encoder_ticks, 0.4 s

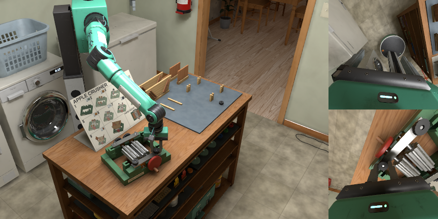R joints 42 94 -82 54 -61 61 55, 279 -907 107, 0 0 -100, -98 22 0, 29. L joints 108 68 -77 137 -63 105 -107, 352 278 430, -1 0 -100, 0 -100 0, 110. Torso joints 791. Base. Camera 69 -2018 1138, 18 80 -58, 98 -22 0
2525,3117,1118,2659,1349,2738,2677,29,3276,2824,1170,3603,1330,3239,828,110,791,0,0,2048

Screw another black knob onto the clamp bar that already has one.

2501,3116,1139,2657,1357,2739,2854,17,3276,2824,1170,3603,1330,3239,828,110,790,0,0,2048
